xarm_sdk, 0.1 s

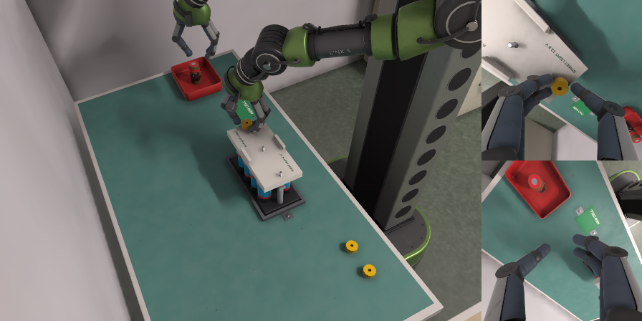R 368 -287 900, 0 0 -100, -85 53 0, 34, tips 0 -26 145, 12 25 147, -12 25 147. L 347 -54 834, 0 0 -100, 63 -78 0, 28, tips 0 23 146, 12 -22 147, -12 -22 146. Base. Camera 635 618 1557, -24 -60 -76, -90 43 -6
right.set_servo_cartesian([367.8, -287.0, 900.4, 180.0, -0.1, -122.2])
right.set_gripper_position(228)
right.move_thumb(0.0, -25.8, 145.5)
right.move_index(11.5, 24.9, 147.0)
right.move_middle(-11.5, 25.2, 146.9)
left.set_servo_cartesian([347.0, -53.6, 833.9, 180.0, -0.2, 38.8])
left.set_gripper_position(188)
left.move_thumb(0.0, 22.9, 145.8)
left.move_index(11.5, -21.8, 146.9)
left.move_middle(-11.5, -22.3, 146.5)
base.move(0.0, 0.0, 0.0)

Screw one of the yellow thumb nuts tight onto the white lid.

right.set_gripper_position(227)
right.move_thumb(0.0, -26.1, 145.5)
right.move_index(11.5, 24.8, 147.1)
right.move_middle(-11.5, 25.2, 147.0)
left.set_servo_cartesian([346.5, -53.4, 833.6, 180.1, -0.2, 38.8])
left.set_gripper_position(185)
left.move_thumb(0.0, 23.1, 145.4)
left.move_index(11.5, -21.3, 146.8)
left.move_middle(-11.5, -22.4, 146.4)
base.move(0.1, -0.1, 0.0)
